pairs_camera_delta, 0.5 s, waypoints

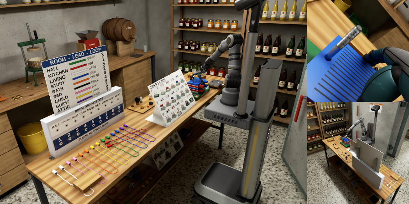R 364 -172 1943, 3 90 43, -77 -26 59, 81, tips 8 -16 100, 18 94 101, 3 93 104. Base. Camera 823, -4 -90 -44

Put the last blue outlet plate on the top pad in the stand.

position x=-1 y=-22 z=-12 thumb thumb_x=-3 thumb_y=-4 thumb_z=-3 index index_x=+0 index_y=+5 index_z=-3 middle middle_x=+0 middle_y=+5 middle_z=-3
